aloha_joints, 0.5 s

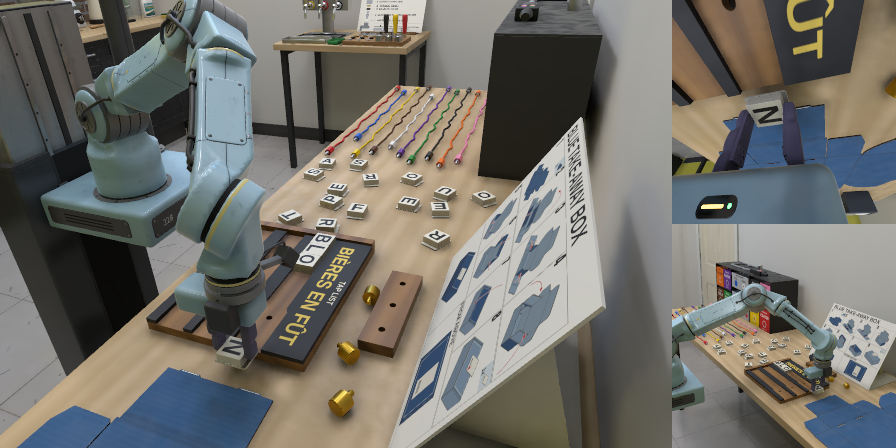R joints 15 62 -41 73 22 71 9, 579 -367 44, 0 0 -100, 100 1 0, 35. Torso joints 511. Base. Camera 868 -736 473, -34 80 -49, 93 38 -4
[0.261, 1.074, -0.714, 1.267, 0.382, 1.237, 0.160, 0.48, 0.511, 0.000, 0.000, 0.000]

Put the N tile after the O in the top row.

[0.089, 1.016, -0.740, 1.479, 0.473, 1.111, 0.220, 0.00, 0.511, 0.000, 0.000, 0.000]
